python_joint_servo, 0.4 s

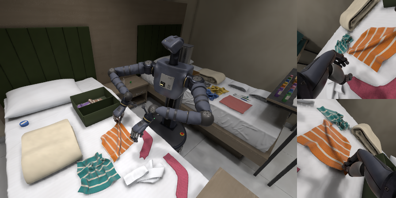R joints 74 50 -100 121 29 -72 87, 498 -171 629, 3 -1 -100, 100 -3 3, 0, tips 14 48 122, 22 49 125, 2 50 127, -12 47 121, -28 49 109. L joints 78 36 -89 107 44 -67 55, 564 79 695, 7 8 -99, -92 38 -3, 32, tips 15 -23 124, 21 -70 125, 4 -70 125, -12 -71 122, -27 -72 109. Torso joints 465. Base. Camera 1055 478 1437, -68 -47 -56, -60 79 7
right.servo_j([1.284, 0.869, -1.737, 2.110, 0.506, -1.253, 1.520])
right.gripper.move(0.000)
right.move_thumb(0.014, 0.048, 0.122)
right.move_index(0.022, 0.049, 0.125)
right.move_middle(0.002, 0.050, 0.127)
right.move_ring(-0.012, 0.047, 0.121)
right.move_little(-0.028, 0.049, 0.109)
left.servo_j([1.364, 0.631, -1.560, 1.870, 0.772, -1.163, 0.963])
left.gripper.move(0.032)
left.move_thumb(0.015, -0.023, 0.124)
left.move_index(0.021, -0.070, 0.125)
left.move_middle(0.004, -0.070, 0.125)
left.move_ring(-0.012, -0.071, 0.122)
left.move_little(-0.027, -0.072, 0.109)
torso.move(0.465)
base.move(0.000, 0.000, 0.000)

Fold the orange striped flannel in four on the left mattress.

right.servo_j([1.326, 0.910, -1.721, 2.166, 0.539, -1.311, 1.483])
right.move_thumb(0.021, 0.082, 0.101)
right.move_index(0.018, 0.025, 0.113)
right.move_middle(0.005, 0.036, 0.119)
left.servo_j([1.314, 0.564, -1.559, 1.874, 0.692, -1.239, 1.113])
left.move_little(-0.028, -0.072, 0.109)
